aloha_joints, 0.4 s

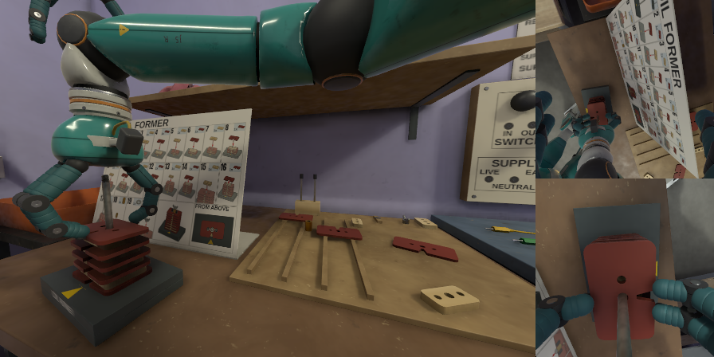R joints 125 8 -73 67 -87 90 117, 433 199 92, -2 3 -100, -86 51 3, 48, tips 0 -35 132, 12 30 131, -12 30 131. L joints 152 72 -89 67 -68 109 -10, 563 292 400, 14 -5 -99, 75 -64 14, 126, tips 0 75 145, 12 -74 147, -12 -74 147. Torso joints 359. Base. Head -3 6. Camera 184 -5 185, 99 -6 -10, -6 -100 0
[2.651, 1.264, -1.548, 1.176, -1.191, 1.905, -0.169, 1.00, 0.000, 0.075, 0.145, 0.012, -0.074, 0.147, -0.012, -0.074, 0.147, 2.174, 0.138, -1.278, 1.177, -1.522, 1.574, 2.038, 0.38, 0.000, -0.035, 0.132, 0.012, 0.030, 0.131, -0.012, 0.030, 0.131, 0.359, 0.000, 0.000, 0.000, -0.060, 0.098]

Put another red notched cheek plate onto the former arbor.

[2.651, 1.264, -1.548, 1.176, -1.191, 1.905, -0.168, 1.00, 0.000, 0.075, 0.145, 0.012, -0.074, 0.147, -0.012, -0.074, 0.147, 2.172, 0.139, -1.279, 1.179, -1.524, 1.573, 2.039, 0.43, 0.000, -0.039, 0.137, 0.012, 0.034, 0.134, -0.012, 0.034, 0.133, 0.359, 0.000, 0.000, 0.000, -0.061, 0.100]
